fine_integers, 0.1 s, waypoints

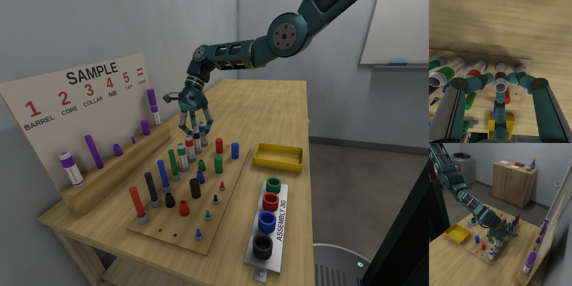R 601 -46 85, 0 0 -100, -39 -92 0, 31, tips 0 -24 153, 20 12 153, -20 12 153. Base. Camera 289 520 406, 35 -79 -50, -93 -36 -6
60080,-4640,8517,-30783,6208,-7,3053,0,-2385,15255,2031,1173,15266,-2026,1170,15266,0,0,0

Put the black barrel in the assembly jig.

60526,-4680,8317,-30795,6146,84,3014,0,-2334,15304,2037,1225,15277,-2033,1223,15277,7,0,-1
